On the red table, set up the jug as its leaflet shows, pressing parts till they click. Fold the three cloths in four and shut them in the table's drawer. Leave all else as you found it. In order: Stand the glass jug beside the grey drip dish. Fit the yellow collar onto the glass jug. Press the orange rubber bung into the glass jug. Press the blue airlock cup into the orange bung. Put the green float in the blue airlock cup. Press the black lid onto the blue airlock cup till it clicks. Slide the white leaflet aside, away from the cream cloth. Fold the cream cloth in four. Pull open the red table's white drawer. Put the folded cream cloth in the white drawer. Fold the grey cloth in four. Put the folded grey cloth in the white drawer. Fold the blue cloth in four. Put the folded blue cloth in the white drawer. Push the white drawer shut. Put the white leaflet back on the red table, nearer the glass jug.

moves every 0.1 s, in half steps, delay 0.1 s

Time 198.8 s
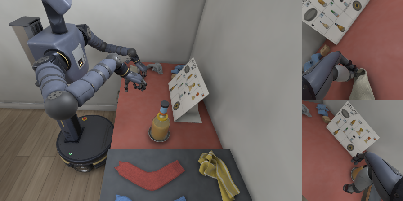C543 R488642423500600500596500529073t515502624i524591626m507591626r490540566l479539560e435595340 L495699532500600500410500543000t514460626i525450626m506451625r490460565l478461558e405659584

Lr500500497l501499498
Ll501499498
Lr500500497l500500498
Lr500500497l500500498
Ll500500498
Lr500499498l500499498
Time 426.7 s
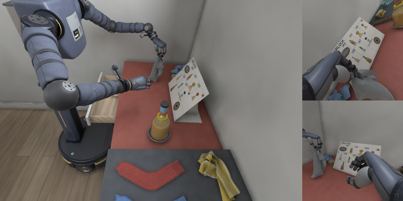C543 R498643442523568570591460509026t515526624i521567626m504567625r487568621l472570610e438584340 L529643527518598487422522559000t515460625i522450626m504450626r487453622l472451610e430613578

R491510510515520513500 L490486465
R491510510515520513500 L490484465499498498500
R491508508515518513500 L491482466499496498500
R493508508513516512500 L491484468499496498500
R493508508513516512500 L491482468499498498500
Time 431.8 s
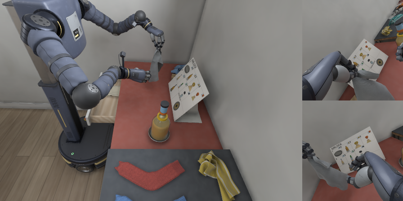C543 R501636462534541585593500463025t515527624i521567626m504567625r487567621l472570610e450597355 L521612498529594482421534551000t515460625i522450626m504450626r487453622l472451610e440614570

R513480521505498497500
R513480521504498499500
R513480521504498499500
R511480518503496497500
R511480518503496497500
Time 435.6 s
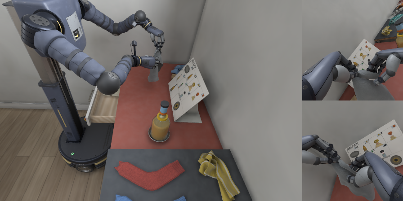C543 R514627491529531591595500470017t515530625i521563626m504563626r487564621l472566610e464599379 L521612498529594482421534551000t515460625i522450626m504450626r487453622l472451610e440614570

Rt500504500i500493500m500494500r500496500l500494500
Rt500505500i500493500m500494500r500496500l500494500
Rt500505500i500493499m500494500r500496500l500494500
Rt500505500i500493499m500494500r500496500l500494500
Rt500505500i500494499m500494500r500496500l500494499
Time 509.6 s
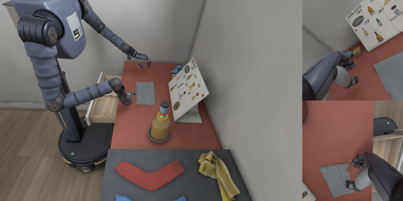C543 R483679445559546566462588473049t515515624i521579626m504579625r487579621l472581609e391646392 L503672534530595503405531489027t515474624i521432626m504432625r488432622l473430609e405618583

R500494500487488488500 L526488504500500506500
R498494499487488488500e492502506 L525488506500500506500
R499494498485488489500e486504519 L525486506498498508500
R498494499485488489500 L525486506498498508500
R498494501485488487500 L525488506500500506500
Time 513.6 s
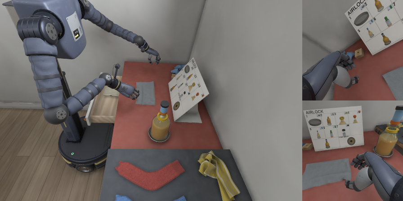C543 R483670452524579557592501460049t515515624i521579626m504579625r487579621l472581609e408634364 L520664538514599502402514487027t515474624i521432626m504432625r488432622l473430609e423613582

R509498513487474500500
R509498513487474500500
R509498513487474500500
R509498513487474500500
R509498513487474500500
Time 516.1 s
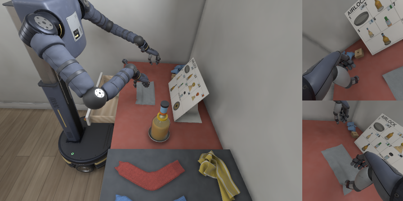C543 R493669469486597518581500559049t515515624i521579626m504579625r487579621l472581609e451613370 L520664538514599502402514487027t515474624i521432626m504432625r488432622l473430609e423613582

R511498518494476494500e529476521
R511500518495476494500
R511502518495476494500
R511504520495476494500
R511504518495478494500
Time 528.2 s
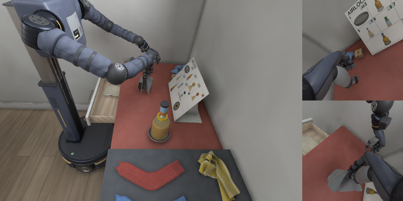C543 R502661487500600500497500600000t515537625i521551626m504553626r487547622l472549609e469598394 L520664538514599502402514487027t515474624i521432626m504432625r488432622l473430609e423614582

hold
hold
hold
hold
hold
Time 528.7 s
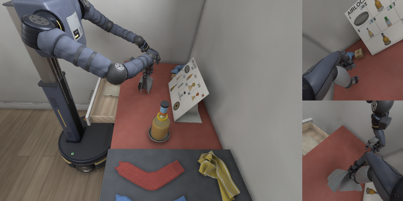C543 R502661487500600500497500600000t515537625i521551626m504553626r487547622l472549609e469598394 L520664538514599502402514487027t515474624i521432626m504432625r488432622l473430609e423614582

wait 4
R488500492
R476500484
R468500480
R465498479e493492467
R463500476
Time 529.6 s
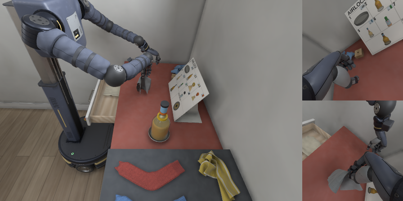C543 R497661485500600500497500600000t515537625i521551626m504553626r487547622l472549609e468598390 L520664538514599502402514487027t515474624i521432626m504432625r488432622l473430609e423614582

R461500476
R457500476
R457498476
R454498473
R452498473
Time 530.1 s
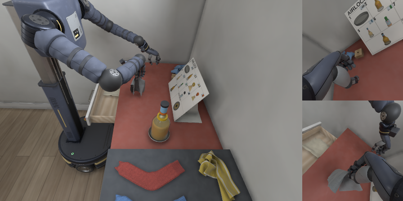C543 R487661478500600500497500600000t515537625i521551626m504553626r487547622l472549609e466597380 L520664538514599502402514487027t515474624i521432626m504432625r488432622l473430609e423613582

R448498472500502500500
R445496473
R444494472e484494464
R442494472
R440494471
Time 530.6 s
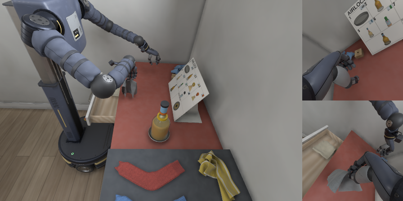C543 R472660471500600500498500600000t515537625i521551626m504553626r487547622l472549609e461597370 L520664538514599502402514487027t515474624i521432626m504432625r488432622l473430609e423613582

R438494471
R437492473
R435494474
R437498475
R441504476
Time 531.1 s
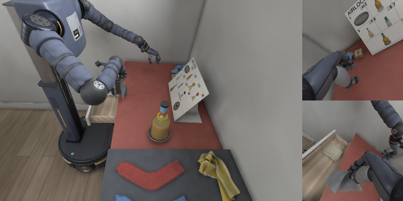C543 R455658463500600500498500600000t515537625i521551626m504553626r487547622l472549609e454598360 L520664538514599502402514487027t515474624i521432626m504432625r488432622l473430609e423613582

R444510479
R448516480
R453524482
R459532483
R466540488
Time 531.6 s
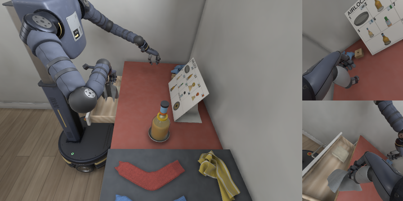C543 R441662457500600500498500600000t515537625i521551626m504553626r487547622l472549609e445603354 L520664538514599502402514487027t515474624i521432626m504432625r488432622l473430609e423613582

R472548489
R478552491
R485552493
R490548497e492516506
R496546499
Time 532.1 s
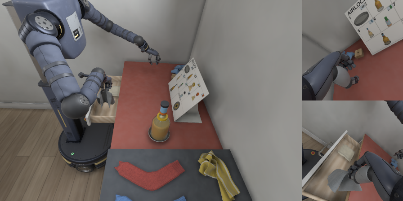C543 R434674454500600500498500600000t515537625i521551626m504553626r487547622l472549609e438609353 L520664538514599502402514487027t515474624i521432626m504432625r488432622l473430609e423613582

R500544500
R500542500
R502538501
R502534501
R502520501
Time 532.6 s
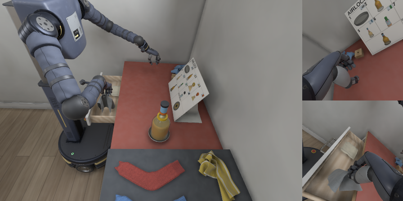C543 R433686454500600500498500600000t515537625i521551626m504553626r487547622l472549609e437613355 L520664538514599502402514487027t515474624i521432626m504432625r488432622l473430609e423613582

hold
R500500500
hold
E499501
E495516
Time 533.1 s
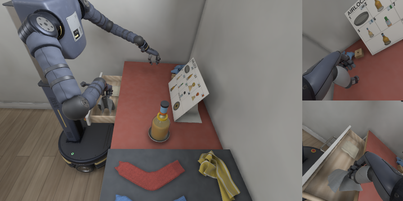C543 R434689455500600500498500600000t515537625i521551626m504553626r487547622l472549609e437614355 L520664538514599502402514487027t515474624i521432626m504432625r488432622l473430609e423613582

E487540
E479562
E478566
E484548
hold
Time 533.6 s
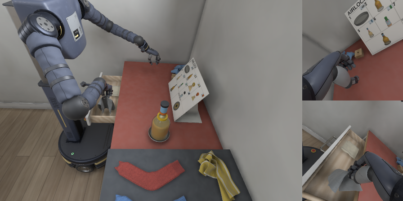C543 R434689455500600500498500600000t515537625i521551626m504553626r487547622l472549609e436614355 L520664538514599502402514487027t515474624i521432626m504432625r488432622l473430609e423613582

hold
hold
hold
hold
hold
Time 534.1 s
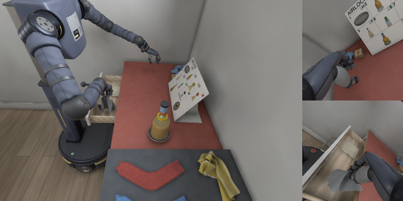C543 R434689455500600500498500600000t515537625i521551626m504553626r487547622l472549609e436614355 L520664538514599502402514487027t515474624i521432626m504432625r488432622l473430609e423613582

hold
R499506504498498500500
R499514506496498501500
R500520508
R500520510496500499500
R498522512496500499500
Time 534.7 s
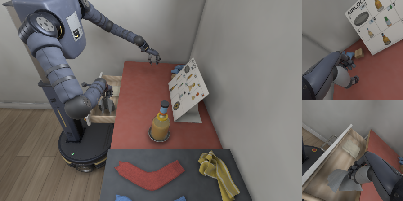C543 R434692456500600498497502600000t515537625i521551626m504553626r487547622l472549609e438615358 L520664538514599502402514487027t515474624i521432626m504432625r488432622l473430609e423613582

R497522514496500499500
R499522516494500499500
R500522520492500500500
R500522522492500500500
R499520524492500498500
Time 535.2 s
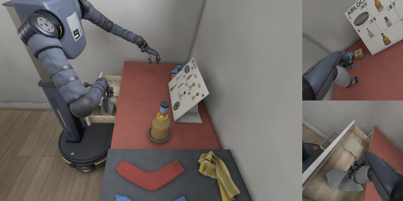C543 R433698460500600492497508600000t515537625i521551626m504553626r487547622l472549609e438620364 L520664538514599502402514487027t515474624i521432626m504432625r488432622l473430609e423613582

R499520526492500498500
R498520528490500500500
R498520528490500500500
R498520530490500500500
R498522530490500500500
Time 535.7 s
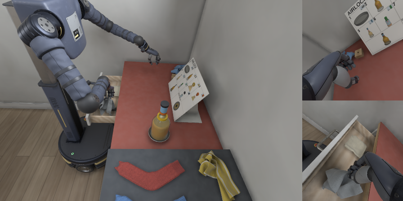C543 R433704467500599483497517599000t515537625i521551626m504553626r487547622l472549609e440626375 L520664538514599502402514487027t515474624i521432626m504432625r488432622l473430609e423613582

R498522530490500498500
R498522528492500498500
R498522528492500500500
R498522528492500500500
R498522528492500498500e505508546
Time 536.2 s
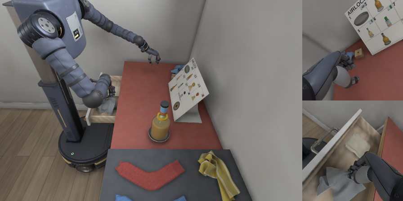C543 R433710475500597475497525597000t515537625i521551626m504553626r487547622l472549609e441631387 L520664538514599502402514487027t515474624i521432626m504432625r488432622l473430609e423613582

R499520526492500498500
R499518524492500498500
R499512516
hold
hold
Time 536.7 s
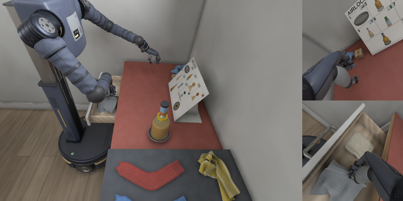C543 R432714481501595469498531595000t515537625i521551626m504553626r487547622l472549609e442633398 L520664538514599502402514487027t515474624i521432626m504432625r488432622l473430609e423613582

hold
hold
R500508510496500501500
R500516522494500501500
R498518528494500501500
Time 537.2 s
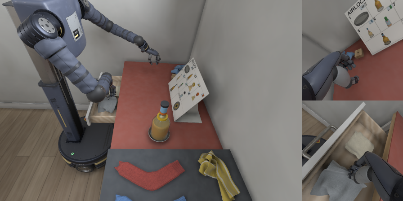C543 R433716482501594467498533594000t515537625i521551626m504553626r487547622l472549609e441633400 L520664538514599502402514487027t515474624i521432626m504432625r488432622l473430609e423613582

R497518526492502500500
R497516524492500500500
R500514522494500499500
R500514522494500499500
R498512520494500499500e484508531
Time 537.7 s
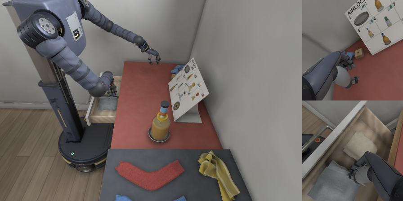C543 R432720488500592461498539592000t515537625i521551626m504553626r487547622l472549609e440635411 L520664538514599502402514487027t515474624i521432626m504432625r488432622l473430609e423613582

R498512518496500499500e478510526
R499510516496500499500e481508523
R500506510e489504516
Re495502505
hold
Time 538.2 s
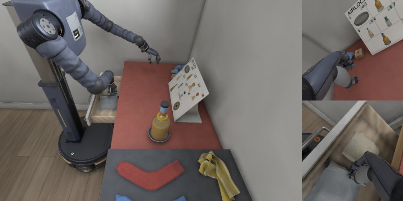C543 R432723492501591457498543590000t515537625i521551626m504553626r487547622l472549609e436636418 L520664538514599502402514487027t515474624i521432626m504432625r488432622l473430609e423613582

hold
R500498500i499490496
R500496502t501510496i499497499m500501499r500506501l498506501e490506498
R500496502t501494499i500512501m500513500r499514501l498515501e486510499
R500496502t501484499i499522500m500515499r499524500l499522501e486508499
R500494502t500480500i500522499m500518500r500518500l502521499e488506500
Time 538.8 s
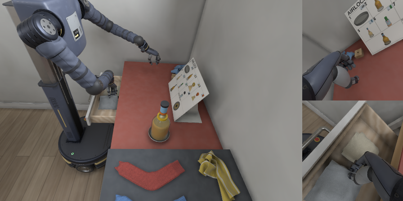C543 R432722492501591458498542591007t515536624i521556627m504560625r487557623l470559610e434637417 L520664538514599502402514487027t515474624i521432626m504432625r488432622l473430609e423613582

R500494502t500487500i500514499r501509499l503509499e488506500
R500496502m500506500r501506499l502506499e488508500
R500496502t500499500i500501500e488508500
R500496502e488506500
R502494502e487506502
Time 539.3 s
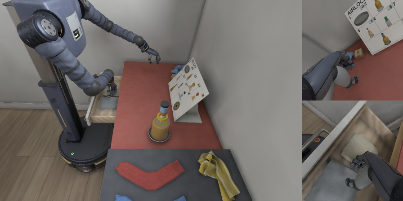C543 R432721493501591458498542591040t515519624i521574625m504574625r487574621l473576609e430639417 L520664538514599502402514487027t515474624i521432626m504432625r488432622l473430609e423613582

R501492506e487506506
R498488510e490504508
R499484514e496500511
R499482514e500500510
R500480512502500500500
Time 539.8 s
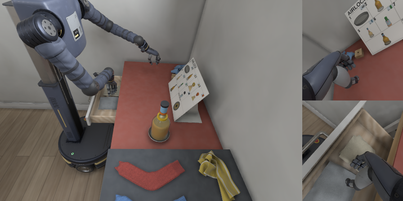C543 R432718496501591458498542591040t515519624i521574625m504574625r487575621l473576609e428640418 L520664538514599502402514487027t515474624i521432626m504432625r488432622l473430609e423613582

R500478508504500501500
R499474504508500502500
R500472500510500500500
R500470498512500500500
R501470494514500501500
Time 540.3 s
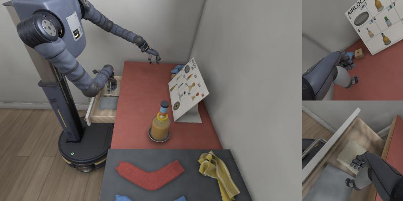C543 R432711497501593464498536593040t515519624i521574625m504574625r487575621l473576609e429640416 L520664538514599502402514487027t515474624i521432626m504432625r488432622l473430609e423613582

R502468492514500501500
R502468490514502501500
R504470491512502500500
R504472489510502500500
R504472489510504500500
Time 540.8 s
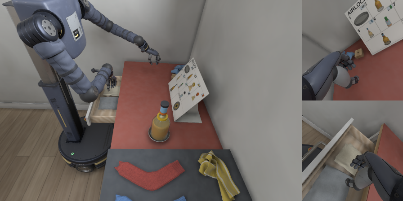C543 R433703496500597476499524597040t515519624i521574625m504574625r487575621l473576609e429640406 L520664538514599502402514487027t515474624i521432626m504432625r488432622l473430609e423613582

R504472489510504500500
R505474487508504500500
R505474487508502500500
R507476487508502502500
R507478487506504501500
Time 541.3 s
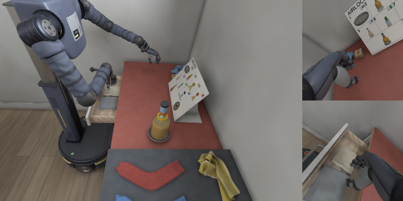C543 R434695493500599485502515599040t515519624i521574625m504574625r487575621l473576609e429640398 L520664538514599502402514487027t515474624i521432626m504432625r488432622l473430609e423613582

R506480489506504499500
R504482489506502499500
R504482491506502501500
R504486491504502501500
R503490495
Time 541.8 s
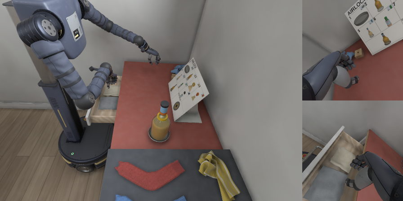C543 R435690490499600491504510599040t515519624i521574625m504574625r487575621l473576609e429639392 L520664538514599502402514487027t515474624i521432626m504432625r488432622l473430609e423613582

hold
hold
hold
E503492
E513469
E525442
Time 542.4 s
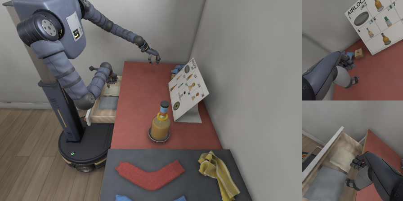C543 R436689489499600491505509599040t515519624i521574625m504574625r487575621l473576609e429639391 L520664538514599502402514487027t515474624i521432626m504432625r488432622l473430609e423613582

E532425
E530431
E519455
hold
hold
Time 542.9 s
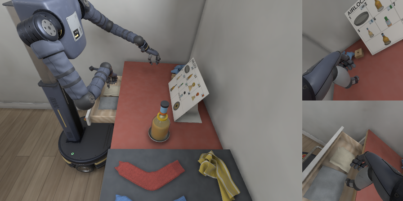C543 R436689489499600491505509599040t515519624i521574625m504574625r487575621l473576609e429639391 L520664538514599502402514487027t515474624i521432626m504432625r488432622l473430609e423613582

hold
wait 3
L509500510501498498500t500506500i500494500m500494500r500495500l500495500
L520500522501496496500r500494500l500494500
L526500528502494494500
L527500531503492492500
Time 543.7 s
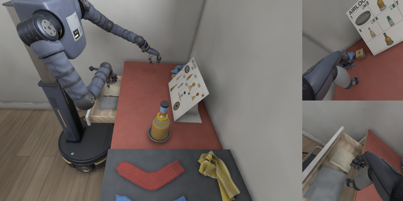C543 R435689489499600491505509599040t515519624i521574625m504574625r487575621l473576609e429639391 L522664540515599502402516486036t515478624i521428626m504428625r487428622l473426609e424613581

L530500534501492492500
L533500537501492492500
L535502538501492492500
L535502538503490492500
L535504540503490491500
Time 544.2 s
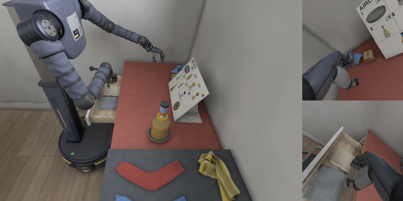C543 R435689489499600491505509599040t515519624i521574625m504574625r487575621l473576609e429639391 L531665550522597505405522479039t515480624i521426626m504426625r487426622l473424609e425614580

L536504541503490491500
L536506543501492490500
L536506541501492490500
L534510542503490492500
L533510539503490492500
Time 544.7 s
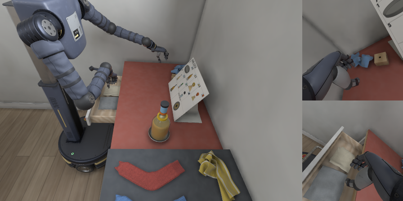C543 R436689489499600491505509599040t515519624i521574625m504574625r487575621l473576609e429639391 L541666561529595509409531472039t515480624i521426626m504426625r487426622l473424609e429616576

L533510537505490493500e519502483
L531510537505492493500
L528510534503492492500
L527510533503492492500
L523510530502494494500
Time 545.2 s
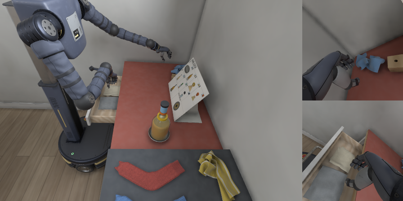C543 R436689489499600491505509599040t515519624i521574625m504574625r487575621l473576609e429639391 L550669572534593514414537465039t515480624i521426626m504426625r487426622l473424609e434617572

L521508524502494494500
L512504513
hold
hold
hold
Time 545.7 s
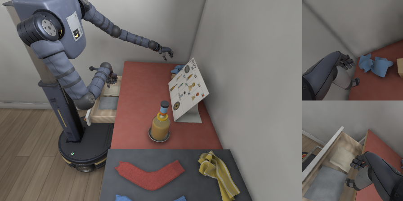C543 R436689489499600491505509599040t515519624i521574625m504574625r487575621l473576609e429639391 L554671577537591517417540462039t515480624i521426626m504426625r487426622l473424609e438618568

R507490492503506499500t500505500i500495500m500496500r500496500l500496500 L501498498496496499500
R517480483505512498500m500495500r500495500 L506496496492490499500
R521476476505516498500t500505500i500495500m500495500l500496500 L509494493489486500500
R521474476505516498500t500501500i500499500m501500500r500496500l500496500 L510492491487484500500
R523472476505518498500t500504499i500497499m500499500 L508492490487484500500
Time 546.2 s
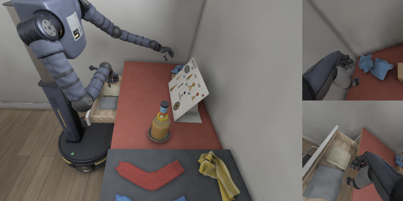C543 R439685486500600494514506599029t515525624i521569626m504569625r487570621l473572609e428638387 L555670576536592514420538453039t515480624i521426626m504426625r487426622l473424609e439619566

R524472475505520498500t500502500i500498500m500498500 L510492491487484500500
R525470473508520496500t500503500i500498500m500499500 L510492491485484499500
R527468471508520496500t500508498i500495499m500498499 L510492489484482498500
R527468471505520498500t500501500i500499500m500499500 L512492490484480498500
R525468471505522498500t500498500i500501500 L513492488484480498500
